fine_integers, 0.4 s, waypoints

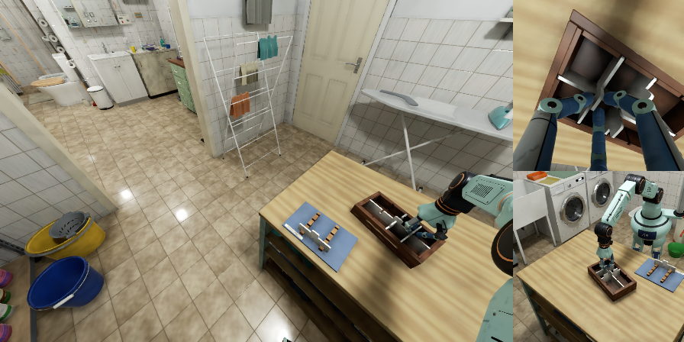R 593 -156 86, 1 1 -100, 58 82 1, 17, tips 0 -17 146, 14 8 147, -14 8 146. Base. Camera 49 246 702, 64 32 -70, 44 -90 0
59345,-15605,8641,9542,29897,105,1692,0,-1677,14628,1416,837,14666,-1382,838,14619,0,0,0

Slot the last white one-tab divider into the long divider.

57091,-11059,12327,12631,28697,113,2348,0,-1974,14620,1730,1010,14654,-1698,992,14690,-17,8,0
